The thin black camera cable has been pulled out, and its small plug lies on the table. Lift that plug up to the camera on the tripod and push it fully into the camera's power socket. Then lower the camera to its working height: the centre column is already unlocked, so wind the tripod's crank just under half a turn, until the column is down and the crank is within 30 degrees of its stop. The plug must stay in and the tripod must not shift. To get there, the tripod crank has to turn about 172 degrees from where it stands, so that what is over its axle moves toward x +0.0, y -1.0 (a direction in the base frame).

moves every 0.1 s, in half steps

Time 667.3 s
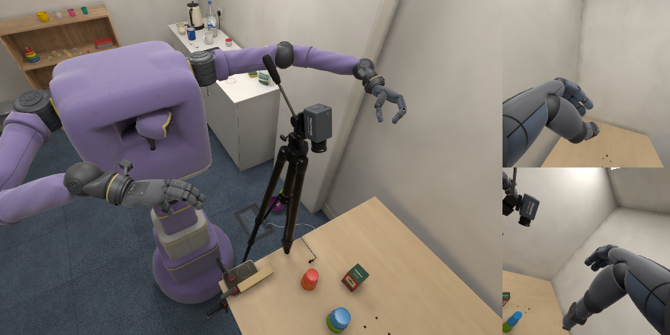C549 R464628332561579491578439488083t517489604i526592607m507592607e347629332 L610636421485560421411527537025t517480606i526439607m507439607e530620496

R496556502e500554500 L496554502e501554496
R496552502e500552500 L494550500e501552496
R496544502e501546498 L496544502e501548496
R496542502e501544498 L496540502e501548496
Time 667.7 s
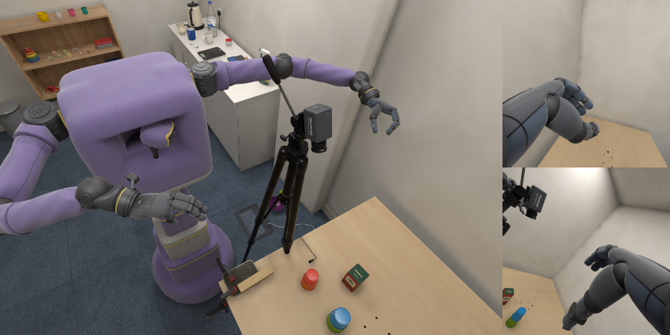C549 R464638332561579491578438488083t517489604i526592607m507592607e347640332 L610647421485560421411527538025t517480606i526439607m507439607e530632496

R496542502e501544498 L496540502e501548496
R496542502e503544500 L494540500e501548496
R496538502e503542500 L494536500e501544496
R494532500e501536498 L496532502e501538496
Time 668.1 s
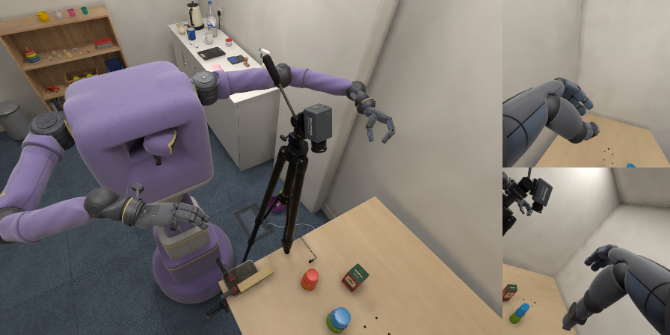C549 R464649332561579491578439488083t517489604i526592607m507592607e347650332 L610657421485560421411527538025t517480606i526439607m507439607e530642497

R496532502e503534497 L496530502e502538494
R497538500e504540498 L496536502e502544494
R497540500e504544498 L496540502e502544494
R497536500e503540497 L497536500e501540496
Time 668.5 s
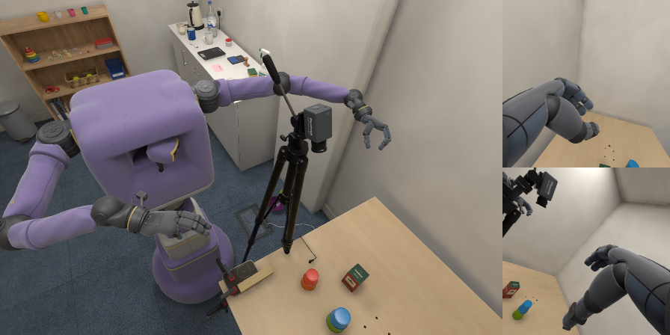C549 R464656332561579491578439488083t517489604i526592607m507592607e347659331 L610665421485560421411527538025t517480606i526439607m507439607e530651497

R496538502e503540497 L494536500e501544496
R496542502e503544497 L494540500e501548496
R496542502e503546497 L496542502e502546494
R496542502e503544497 L497540500e502544494
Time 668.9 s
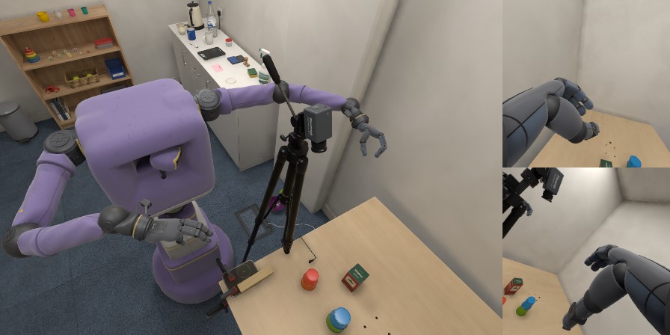C549 R464667332561579491578439488083t517489604i526592607m507592607e347668331 L610676421485560421411527537025t517480606i526439607m507439607e530661497

R496536502e503540497 L496534499e501542496
R496536502e503540497 L494534500e503542497
R497534500e504538495 L496534502e503540497
R497536500e504542495 L496536502e503542497
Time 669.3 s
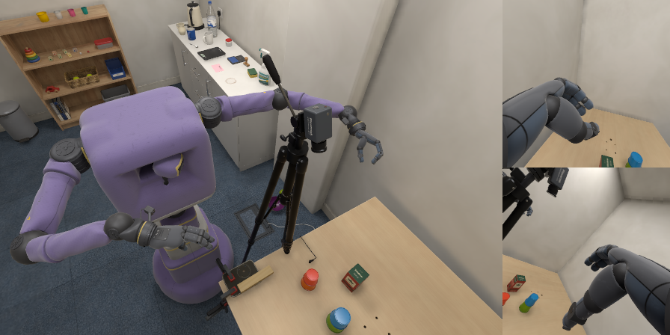C549 R464675332561579491578439488083t517489604i526592607m507592607e347677330 L610684421485560421411527538025t517480606i526439607m507439607e530670497

R497538500e504544495 L496536502500500500500e503544497
R496540502e502544494 L496540502e503544497
R496542502e502544494 L496540502e503544497
R496542502e502546494 L496538502e503546497
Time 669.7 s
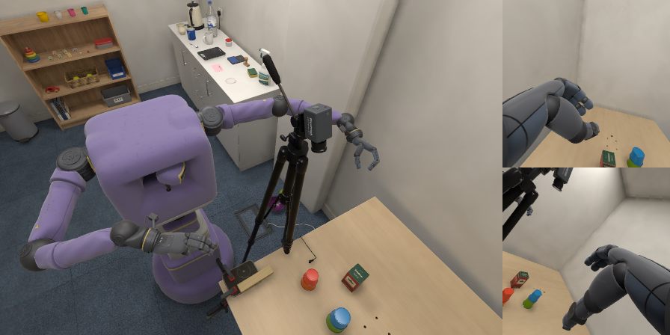C549 R464685332561579491578439488083t517489604i526592607m507592607e348687329 L610694421485560422411527538025t517480606i526439607m507440607e530679497

R496536502e504544493 L496536502e503544497
R496530502e505540494 L496532502e503542497
R496524502e505534494 L496524502e503538497
R496516502e504524495 L496516502e503526497
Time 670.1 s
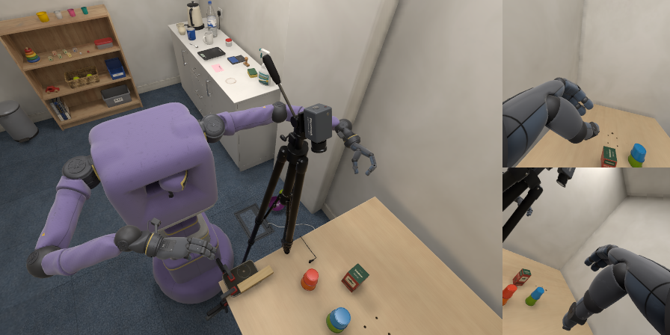C549 R464692332561579491578439488083t517489604i526592607m507592607e348696327 L610701421485560422411527538025t517480606i526439607m507439607e530688497

R496510502 L496508502e503514497
Le501506496
L496498502
hold
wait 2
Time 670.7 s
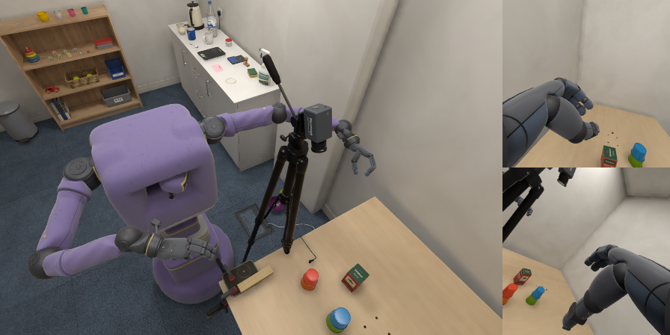C549 R464693332561579491578438488083t517489604i526592607m507592607e348698327 L610701422485560421411527538025t517480606i526439607m507439607e530689498

R496504502 L496502502
R496512502e501514498 L496510502e501516496
R497520500e504524495 L497520500e501526496
R498528499e505532494 L496528499e503532497
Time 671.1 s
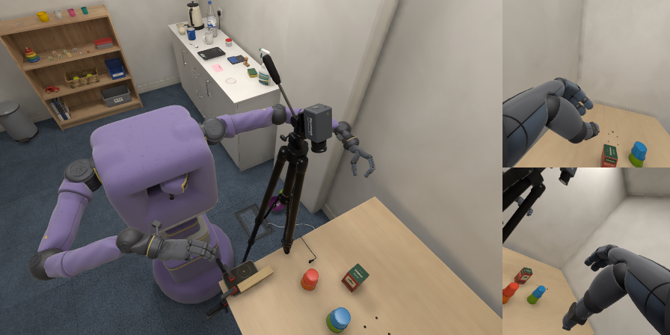C549 R463696332561579491578439488083t517489604i526592607m507592607e348701326 L610705421485560422411527538025t517480606i526439607m507439607e531692497

R498532499e504536493 L497530500e501532498
R497540500e504544493 L496540502e503536497
R496546502e504548493 L496544502e503536497
R496550502e504550493 L497550500e503536497
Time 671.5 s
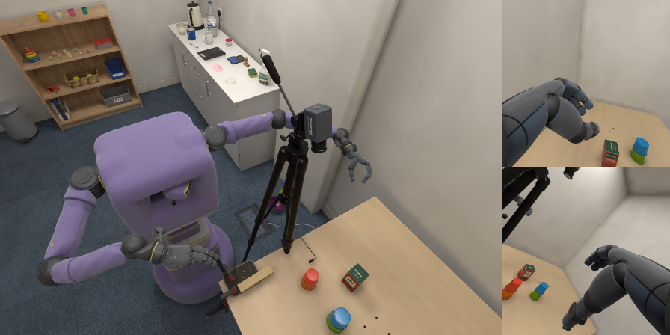C549 R464705331561579491578439488083t517489604i526592607m507592607e349710325 L610714421485560422411527538025t517480606i526439607m507439607e531699498

R497544500e504548493 L497542500e503534497
R497536500e505542491 L496536502e503532497
R497536503e506542490 L496534502500500500500e503532497
R497542500e506546490 L494540500e503534497
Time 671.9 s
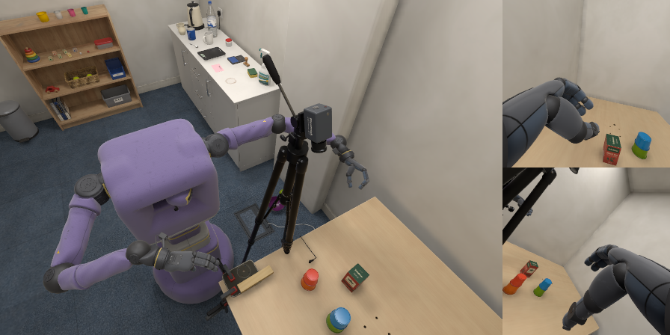C549 R464715331561579491578438488083t517489604i526592607m507592607e349720323 L610723421485560422411527538025t517480606i526439607m507439607e531706498

R497544500502500501500e506550490 L497542500e503536497
R497538500e506546490 L497538500500500500500e502534494
R499538502e506546490 L496538502e501534496
R497538500e506544490 L496536502e501534496
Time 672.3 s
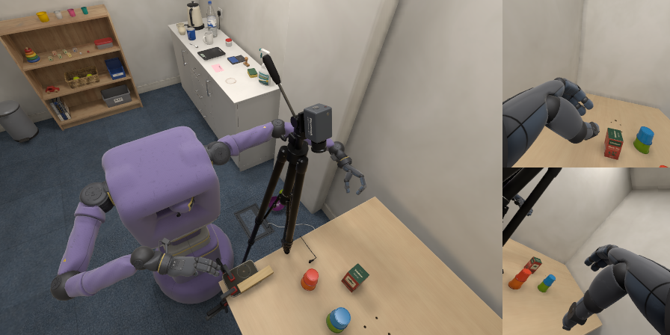C549 R464725331560579491578439488083t517489604i526592607m507592607e350731321 L610733421485561422411527538025t517480606i526439607m507439607e531713497

R496536502e505544488 L496534502e501534496
R496538502e505546488 L496538502e502536494
R497540500e506546487 L497538500e502538494
R499540502e506546487 L497540500e502540494
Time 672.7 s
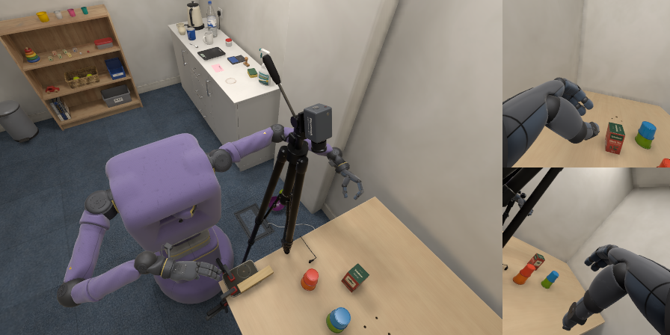C549 R464734331560579492578439488083t517489604i526592607m507592607e351741318 L611742421485560422411527538025t517480606i526439607m507439607e531720497

R499538502e508546488 L496538502e501540496
R497536500e508544488 L496534502e501540496
R496538502e506546487 L496536502e502542494
R497542500e507548485 L497540500e502546494
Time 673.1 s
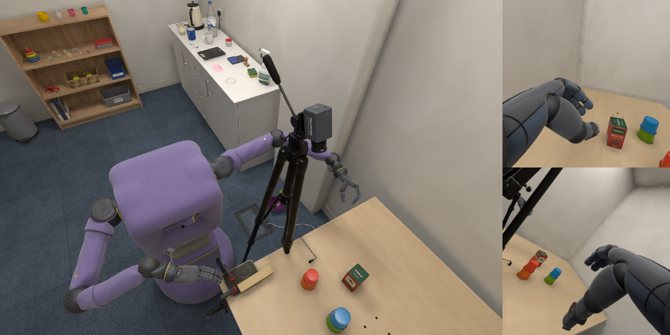C549 R464743331560579491578439487083t517489604i526592607m507592607e352751315 L610751421485560422411527538025t517480606i526439607m507440607e531728497

R499540502e509548487 L497540500e502546494
R497534500e509544487 L496536502e501542496
R496534502e509544487 L496534502e501540496
R496538502e509544487 L497534500e502540494
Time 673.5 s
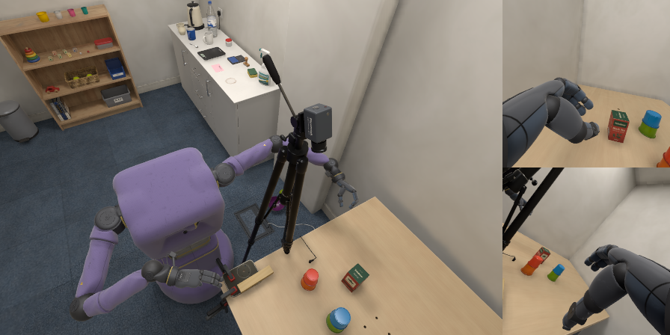C549 R464750331561579491578439488083t517489604i526592607m507592607e354761312 L610759421485560422411527538025t517480606i526439607m507440607e531737496

R497540503e509546487 L496536502e502542494
R499536502e510544485 L496536502e502542494
R499536502e510544485 L497536500e502542494
R496534502e510544485 L497534503e502542494
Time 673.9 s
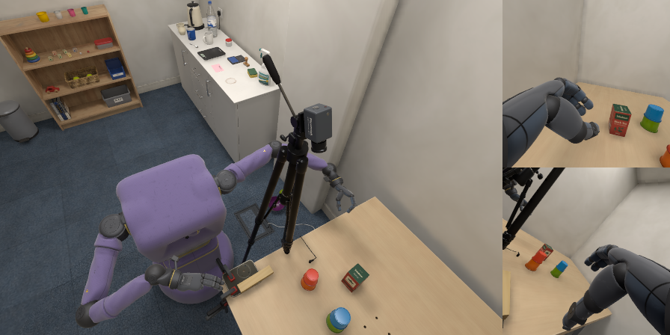C549 R464759331560579491578439487083t517489604i526592607m507592607e356771309 L610768421485560422411527538025t517480606i526439607m507440607e530746496

R496534502e510546485 L497534503e501542493
R497534503e512544484 L496534502e501542493
R497532503e513542482 L496530502e501542493
R496526505e514538481 L496522502e501540493
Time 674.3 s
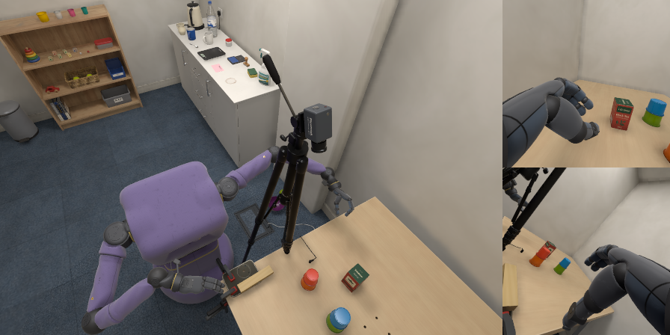C549 R464769331560579491578439487083t517489604i526592607m507592607e358780305 L610777421485561422411527538025t517480606i526439607m507440607e530755495

R497516503498500499500e511528488 L496514502e501532496
R497508503e505516494 L497506503498500499500e503522497
R496500505 L496500505
R496500502
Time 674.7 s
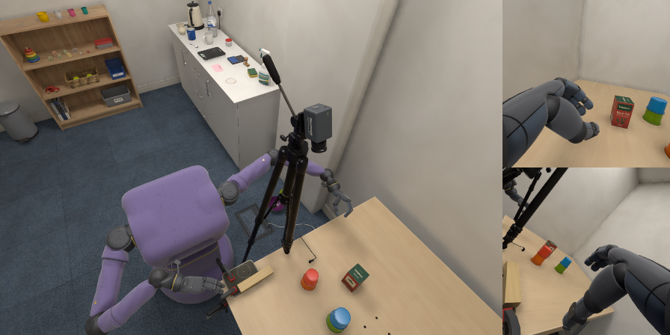C549 R463771332561579491578438488083t517489604i526592607m507592607e360783303 L610780422485560421411527537025t517480606i526439607m507439607e529760496

hold
hold
hold
hold
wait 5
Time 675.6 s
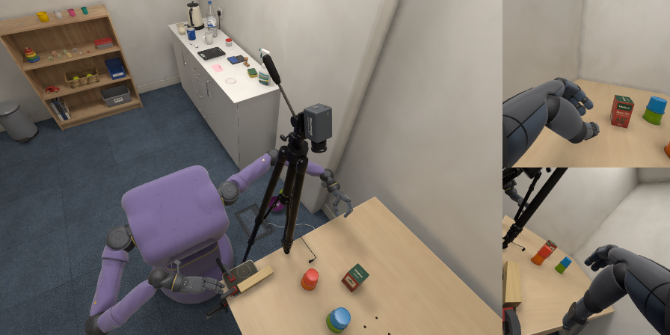C549 R463771332561579491578438488083t517489604i526592607m507592607e360783303 L610780422485560421411527537025t517480606i526439607m507439607e529760496

L494504489503504500500
L490512478506510500500e516518485
L486520464508516499500e523528477
L484524454510520498500e530522468
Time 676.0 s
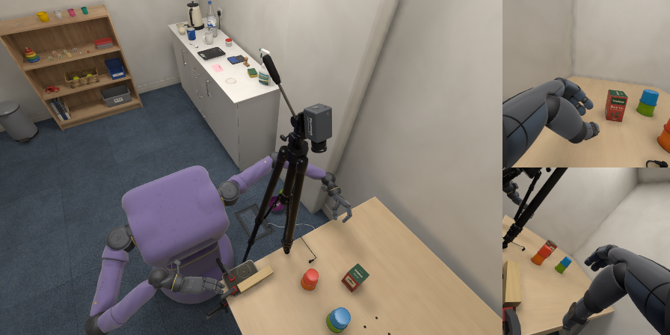C549 R463771332561579491578439488083t517489604i526592607m507592607e360784303 L608784415478564426415525547025t517480606i526439607m507439607e532763493

L480532443514524496500e535516459
L477536438515528498500
L476540436514530499500
L473542439511530499500
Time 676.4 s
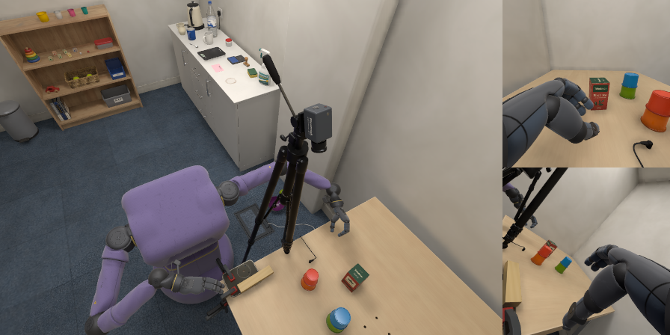C549 R463771332561579491578439488083t517489604i526592607m507592607e360783303 L603793402465571439428521566025t517480606i526439607m507439607e538766484

L469538447504530501500
L467538458496530505500
L467538468492530506500
L465534473489528506500
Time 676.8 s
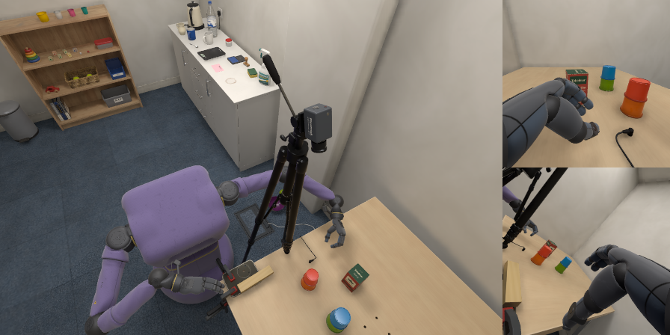C549 R463771332561579491578439488083t517489604i526592607m507592607e360783303 L597801394451569447442520579025t517480606i526439607m507439607e544770474

L469528475489526506500
L473526479489522506500
L479520484492518506500
L484516491496512505500
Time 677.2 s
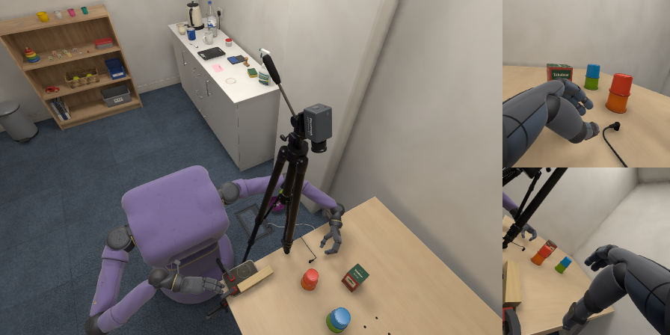C549 R463771332561579491578439488083t517489604i526592607m507592607e360783303 L591808389438562452456524587025t517480606i526439607m507439607e546775467

L488504495497506500500
hold
hold
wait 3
L499496502
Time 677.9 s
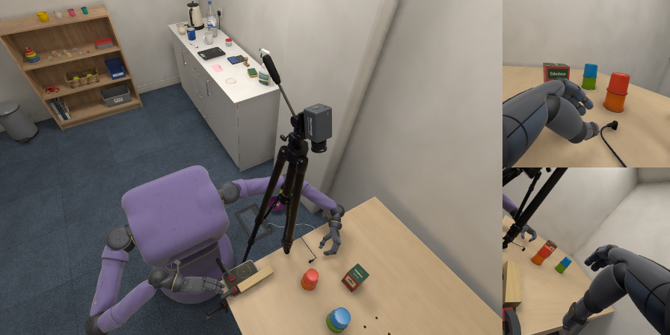C549 R463771332561579491578438488083t517489604i526592607m507592607e360783303 L590809389437562452457524587025t517480606i526439607m507439607e546776466

hold
L499496502
hold
hold
hold
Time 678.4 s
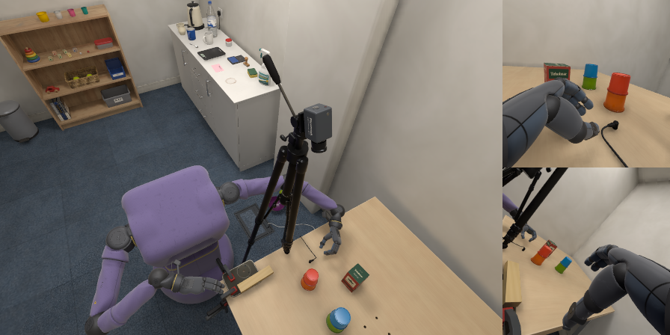C549 R463771332561579491578438488083t517489604i526592607m507592607e360783303 L590808389437562452457524587025t517480606i526439607m507439607e547776466

L482502493499502502500
L468506482497504503500
L456512475497504503500
L450514472497504503500
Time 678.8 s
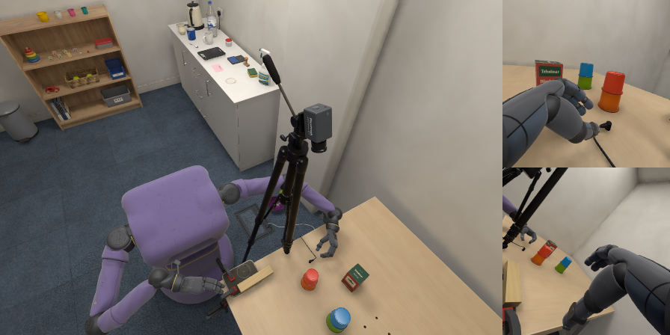C549 R463771332561579491578439488083t517489604i526592607m507592607e360783303 L584810385435560453459525588025t517480606i526439607m507439607e546777467

L447516472496504505500
L453518475497504503500
L466518481499502502500
L479512490499502502500
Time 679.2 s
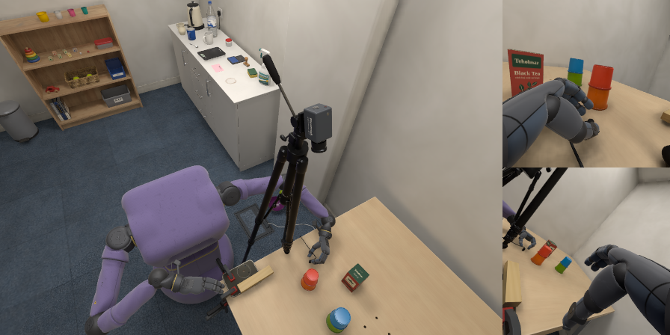C549 R463771332561579491578439488083t517489604i526592607m507592607e360783303 L575815380433558454461525588025t517480606i526439607m507439607e545780469

L487510497
L491506498e498518496
hold
hold
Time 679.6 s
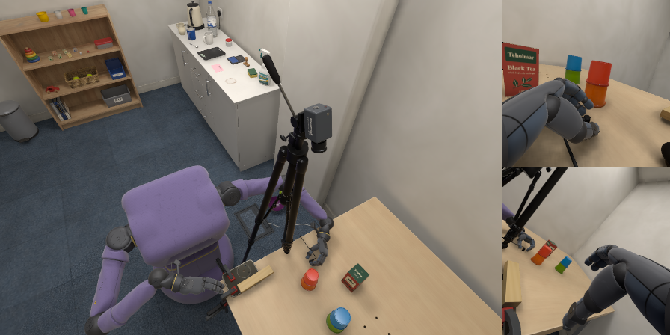C549 R463771332561579491578439488083t517489604i526592607m507592607e360784303 L574817379432557454461525589025t517480606i526439607m507439607e545782469

hold
hold
L497498500t500494500i500506500m500506500
L497500500
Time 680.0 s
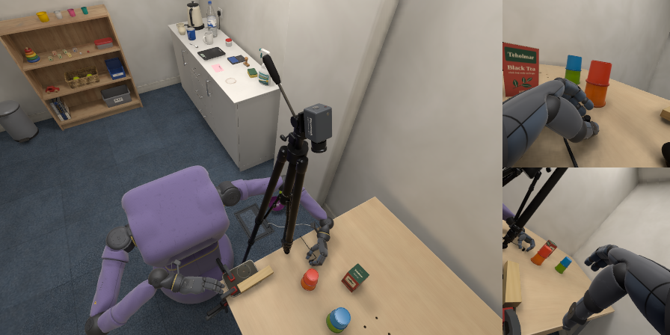C549 R463771332561579491578438488083t517489604i526592607m507592607e360783303 L574817379432557454461525589019t517477606i526442607m507442607e545782469

Li500506500m500506500
Lt500495500i500506500m500506500
Lt500496500i500506500m500506500
Lt500496500i500506500m500506500
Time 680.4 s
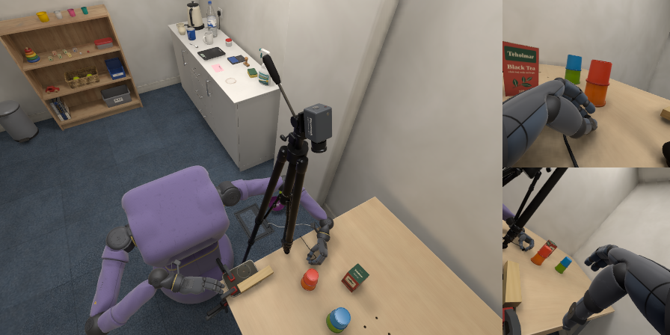C549 R463771332561579491578438488083t517489604i526592607m507592607e360783303 L574817379432557454461525589007t517472606i526449607m507449607e545782469

Lt499500500i500506500m500501500
Lt500499499m500501499
Lt500491497i500505497m500503498
Lt501484495i500509495m500505497
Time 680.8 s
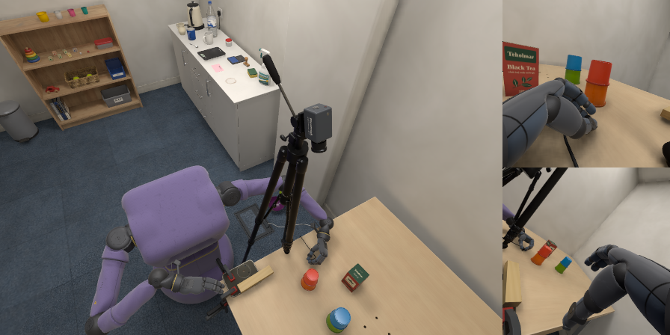C549 R463771332561579491578439488083t517489604i526592607m507592607e360783303 L574817379432557454461525589006t517472606i526451607m507451607e545782469

Lt501481493i500512494m500506497
Lt500483494
Lm500506497
hold
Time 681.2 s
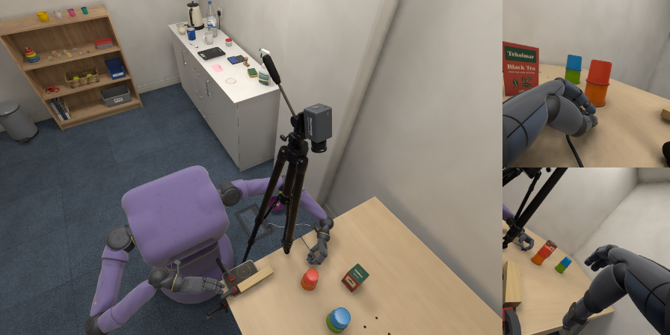C549 R463771332561579491578438488083t517489604i526592607m507592607e360783303 L574817379432557454461525589001t521468605i526452606m507452606e545782469

Lt496486494
hold
L497494500
L500480503503496497500e498498506
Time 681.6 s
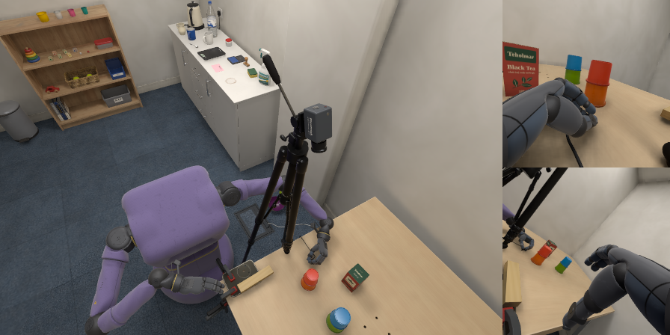C549 R463771332561579491578439488083t517489604i526592607m507592607e360783303 L574817379432557454461525589001t521468605i526452606m507452606e545782469

L506462508505492494500t495487495e498482514
L515444516508490491500
L523428520509486489500
L535418527509484489500
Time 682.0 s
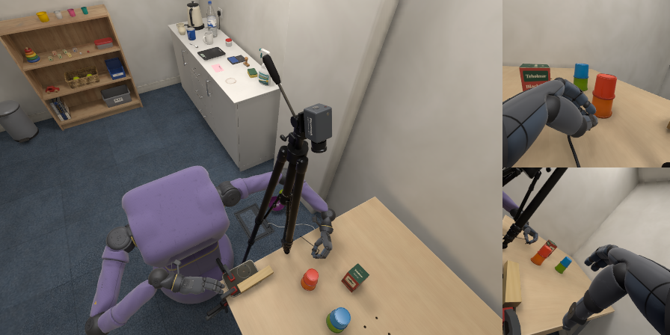C549 R463771332561579491578438488083t517489604i526592607m507592607e360784303 L579804382441565452455523586001t521468605i526452606m507452606e544773474

L545416537512484489500t494486495i500512494
L547418544512484489500
L540418551511484488500
L525428569512484486500e474438533
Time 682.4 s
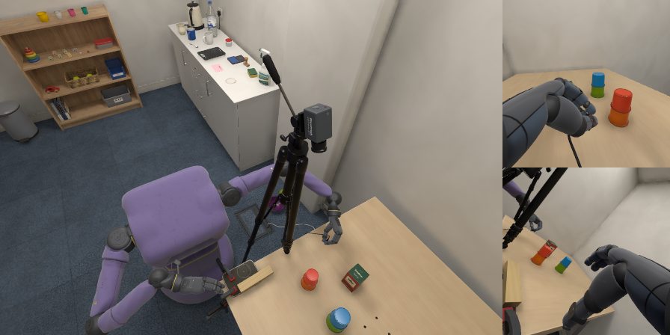C549 R463771332561579491578439488083t517489604i526592607m507592607e360784303 L589789390451572451447520582001t520469605i526452606m507452606e542760478

L509438582513484488500e463442545
L500446582511486488500t493486494e461458548
L495458573508488491500e463472542
L495468557508492494500e474488530
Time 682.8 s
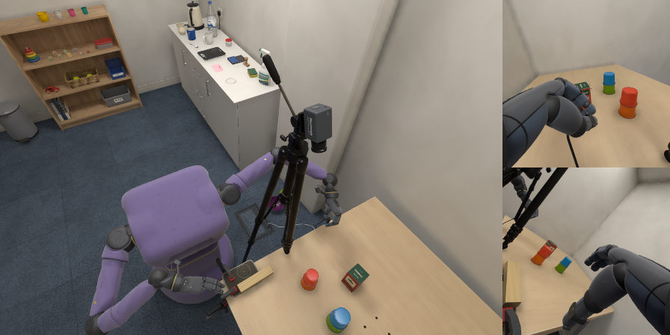C549 R463771332561579491578438488083t517489604i526592607m507592607e360783303 L590778407463580452439519577001t520469605i526452606m507452606e533750488

L496478539507494495500e484500518
L496488520
hold
hold
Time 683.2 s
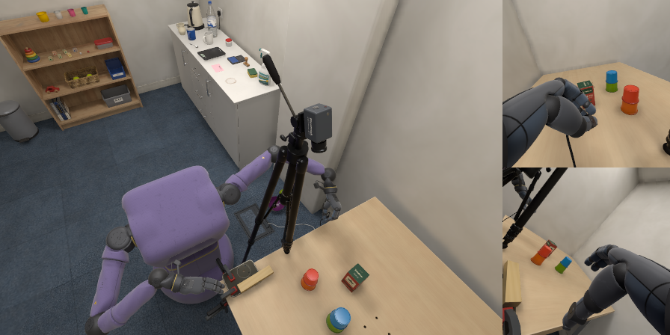C549 R463771332561579491578438488083t517489604i526592607m507592607e360784303 L590775413466582453437518576002t519469605i526452606m507452606e530749492

L497496500
hold
hold
Lt493486495i500511495
